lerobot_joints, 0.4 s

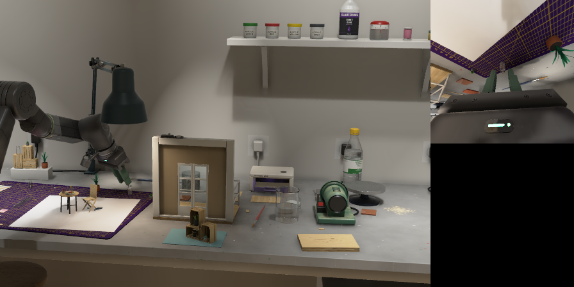R joints 4 51 55 -18 48 35, 791 -159 56, 43 -25 -87, 50 87 0, 25. Torso joints 237. Base. Camera -1122 -943 624, 95 23 -21, 24 -97 1
{"j1.pos": 3.6, "j2.pos": 50.6, "j3.pos": 55.5, "j4.pos": -17.5, "j5.pos": 47.8, "j6.pos": 34.9, "grip.pos": 23, "t1.pos": 237.3, "forward.pos": 0.0, "left.pos": 0.0, "turn_left.pos": 0.0}

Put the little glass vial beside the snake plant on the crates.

{"j1.pos": 4.0, "j2.pos": 52.9, "j3.pos": 54.0, "j4.pos": -17.5, "j5.pos": 46.9, "j6.pos": 34.8, "grip.pos": 23, "t1.pos": 237.3, "forward.pos": 0.0, "left.pos": 0.1, "turn_left.pos": 0.0}
